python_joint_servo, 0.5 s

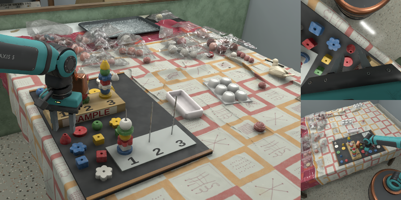R joints -44 -13 128 0 65 -19, 371 297 65, 0 0 -100, -89 46 0, 42. Camera 337 -487 636, 31 80 -52, 94 -33 7
arm.servo_j([-0.767, -0.226, 2.231, -0.004, 1.135, -0.326])
arm.gripper.move(0.042)

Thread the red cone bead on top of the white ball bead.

arm.servo_j([-0.766, -0.211, 2.260, -0.001, 1.090, -0.327])
